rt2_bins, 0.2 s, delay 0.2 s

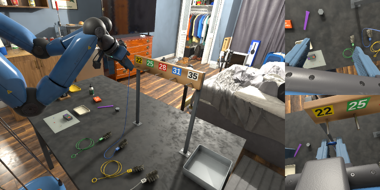R 609 -238 398, 69 11 -72, 15 -99 0, 19. L 609 -46 331, 2 -4 -100, -24 -97 3, 94. Camera 226 -803 617, 56 68 -47, 78 -63 3

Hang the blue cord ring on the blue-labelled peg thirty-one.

0 131 100 138 128 128 128 255 128 128 128 128 128 128 0
